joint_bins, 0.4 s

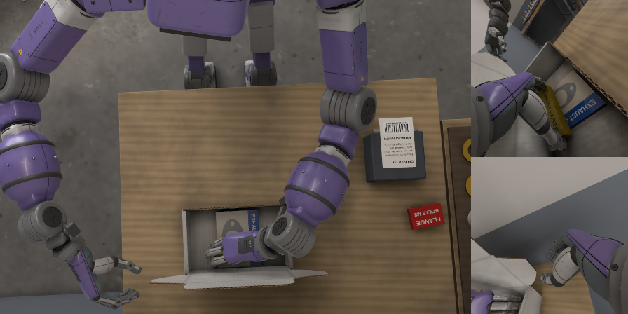R joints 67 50 -37 80 96 -38 29, 642 -221 957, 15 83 -53, 98 -18 0, 32, tips 15 23 124, 21 70 125, 4 70 125, -13 71 122. L joints 74 12 -40 70 61 -71 -65, 597 2 832, 26 0 -97, -1 100 0, 96, tips 15 16 120, 21 -114 120, 5 -113 121, -12 -108 121. Torso joints 422. Base. Camera 508 3 2057, -10 0 -99, 5 100 -1

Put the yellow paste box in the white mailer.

128 128 128 128 128 128 128 85 128 128 128 128 128 128 128 128 128 128 128 128 128 128 128 127 128 129 127 255 129 134 126 128 119 124 128 125 127 128 126 127 128 128 128 128
